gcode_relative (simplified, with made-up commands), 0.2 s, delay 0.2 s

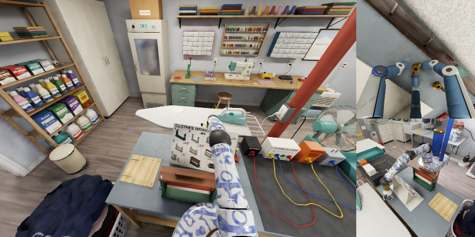R 717 12 843, 10 1 -99, 18 -98 1, 34, tips 0 -25 147, 22 12 146, -21 13 147. Base. Camera 25 163 1625, 77 11 -63, 14 -99 0

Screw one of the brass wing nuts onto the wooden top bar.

G91 G1 X0.0 Y0.0 Z0.0 A0.0 B0.0 C0.0 S27.6
M100 (thumb) 0.0 4.7 0.1
M100 (index) -4.8 -2.4 0.1
M100 (middle) 4.6 -2.7 0.1
